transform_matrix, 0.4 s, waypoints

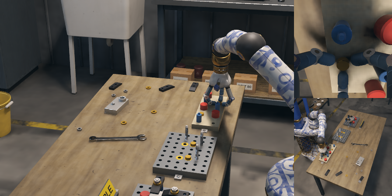R 313 -494 21, -1 0 -100, 68 -73 -1, 29, tips 0 -22 132, 19 11 132, -20 11 132. Base. Camera 597 1323 944, 1 -90 -44, -100 0 -2
matrix: 0.729 0.685 -0.010 0.313 0.685 -0.729 0.000 -0.494 -0.007 -0.007 -1.000 0.021; gripper: 0.029; thumb: 0.000 -0.022 0.132; index: 0.019 0.011 0.132; middle: -0.020 0.011 0.132
base: 0.000 0.000 0.000

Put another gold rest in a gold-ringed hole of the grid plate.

matrix: 0.724 0.690 -0.010 0.313 0.690 -0.724 0.000 -0.494 -0.007 -0.007 -1.000 0.018; gripper: 0.020; thumb: 0.000 -0.017 0.133; index: 0.015 0.009 0.133; middle: -0.016 0.009 0.133
